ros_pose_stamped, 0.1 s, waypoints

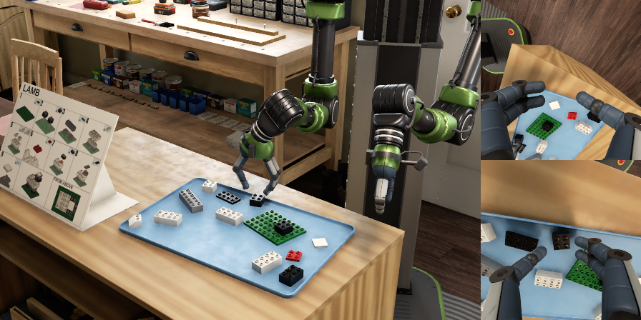R 380 -358 58, 0 0 -100, 17 99 0, 43, tips 0 -30 145, 12 29 147, -12 30 147. L 573 -50 134, 0 0 -100, 99 -12 0, 42, tips 0 30 130, 12 -29 131, -12 -29 131. Base. Camera 1806 -136 827, -89 -17 -43, -18 98 -1
right_pose: {position: {x: 0.3801, y: -0.3584, z: 0.0583}, orientation: {x: -0.083, y: -0.997, z: -0.001, w: 0.001}}
right_gripper: {position: 0.0427}
right_thumb: {thumb_x: 0.0000, thumb_y: -0.0304, thumb_z: 0.1451}
right_index: {index_x: 0.0115, index_y: 0.0293, index_z: 0.1466}
right_middle: {middle_x: -0.0115, middle_y: 0.0295, middle_z: 0.1465}
left_pose: {position: {x: 0.5730, y: -0.0498, z: 0.1340}, orientation: {x: -0.749, y: -0.662, z: -0.001, w: 0.000}}
left_gripper: {position: 0.0418}
left_thumb: {thumb_x: 0.0000, thumb_y: 0.0299, thumb_z: 0.1296}
left_index: {index_x: 0.0115, index_y: -0.0290, index_z: 0.1306}
left_middle: {middle_x: -0.0115, middle_y: -0.0290, middle_z: 0.1306}
base: {forward: 0.0000, left: 0.0000, turn_left: 0.000}

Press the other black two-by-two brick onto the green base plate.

right_pose: {position: {x: 0.3806, y: -0.3582, z: 0.0585}, orientation: {x: -0.078, y: -0.997, z: -0.001, w: 0.001}}
right_gripper: {position: 0.0430}
right_thumb: {thumb_x: 0.0000, thumb_y: -0.0299, thumb_z: 0.1451}
right_index: {index_x: 0.0115, index_y: 0.0288, index_z: 0.1467}
right_middle: {middle_x: -0.0115, middle_y: 0.0292, middle_z: 0.1468}
left_pose: {position: {x: 0.5730, y: -0.0499, z: 0.1339}, orientation: {x: -0.749, y: -0.662, z: 0.001, w: 0.000}}
left_thumb: {thumb_x: 0.0000, thumb_y: 0.0301, thumb_z: 0.1296}
left_index: {index_x: 0.0115, index_y: -0.0286, index_z: 0.1305}
left_middle: {middle_x: -0.0115, middle_y: -0.0286, middle_z: 0.1305}
base: {forward: -0.0001, left: 0.0000, turn_left: 0.000}
